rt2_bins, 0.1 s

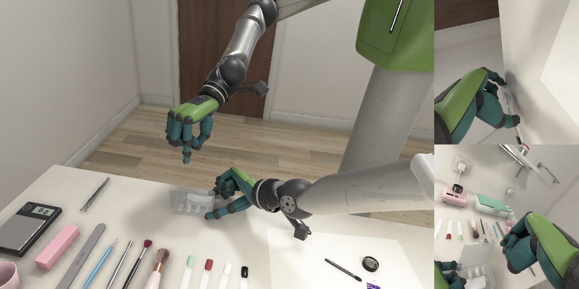R 581 258 145, 20 41 -89, 65 63 43, 0, tips 21 44 80, 18 48 125, 6 43 74, -10 40 66, -22 39 60. L 523 258 14, 86 -5 -51, 10 99 7, 43, tips 15 -7 125, 15 -86 125, 6 -45 63, -10 -43 56, -22 -42 51. Camera 555 750 499, -6 -83 -55, -100 4 4

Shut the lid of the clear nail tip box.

0 130 140 122 126 127 129 255 128 128 128 128 128 128 128 128 128 128 128 128 128 128 128 128 128 128 128 128 128 181 128 128 128 128 128 128 128 128 128 128 128 128 128 128 128
